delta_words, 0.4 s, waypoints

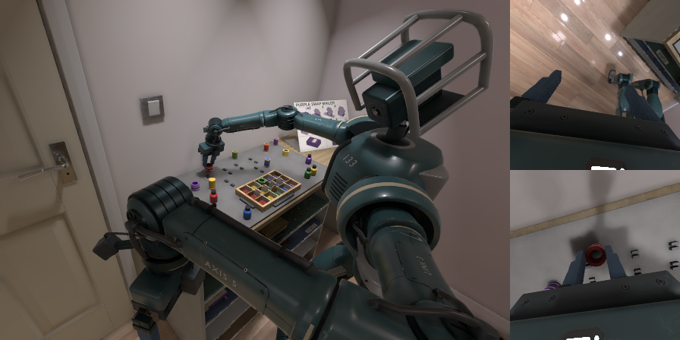R -176 581 1017, -19 96 20, 72 0 70, 34. L -95 404 228, 0 100 0, 28 0 96, 110. Base. Camera 650, 4 51 86, 100 -8 0

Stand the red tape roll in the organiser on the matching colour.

R right 70 up 28 near 60 ccw 1 close 34 L right 0 B500500500
